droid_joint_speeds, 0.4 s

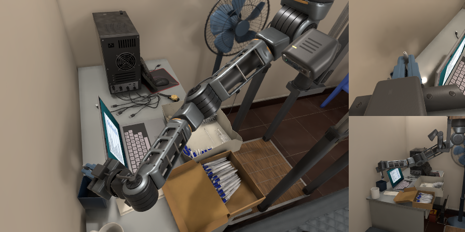R joints -9 56 -52 50 -22 -97 79, 1039 170 234, 57 -69 -45, -69 -69 19, 8. Torso joints 438. Camera 945 542 823, -28 -64 -72, -94 32 8

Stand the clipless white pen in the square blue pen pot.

[-0.01, -0.01, -0.01, -0.04, 0.01, 0.03, 0.03, 1.00, -0.092]
